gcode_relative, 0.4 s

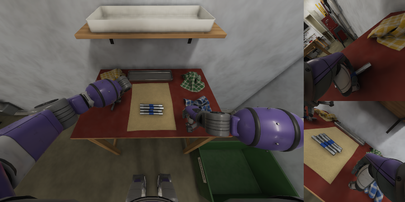R 333 -185 63, 0 1 -100, 99 10 0, 24, tips 15 27 125, 21 66 125, 4 66 125, -13 66 121. L 493 252 -4, 0 0 -100, -4 -100 0, 3, tips 18 -33 106, 18 -59 107, 7 -44 66, -10 -40 59. Base. Head 0 54. Camera 97 0 568, 58 0 -81, 0 -100 0

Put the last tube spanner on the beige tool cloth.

T2 G91 G1 X0.1 Y0.0 Z5.8 A0.0 B0.0 C0.0 S0.3
T2 M100 (middle) 0.0 -1.0 -1.5
